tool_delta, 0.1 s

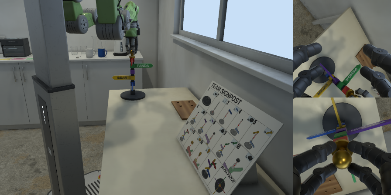R -92 236 1490, 0 100 0, 23 0 97, 14, tips 19 -15 146, 18 16 147, -18 16 147, -18 -16 147. L -91 129 1733, 57 81 -15, 67 -56 -48, 55, tips 18 36 146, 18 -36 146, -18 -36 147, -18 36 146. Base. Camera 538, 0 34 94, 100 0 0

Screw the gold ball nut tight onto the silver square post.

R500500500500500447499t500500500i500501500m500501500r500500500 L500500500500500500501t500500500i500500500m500500500r500500500 B500500500
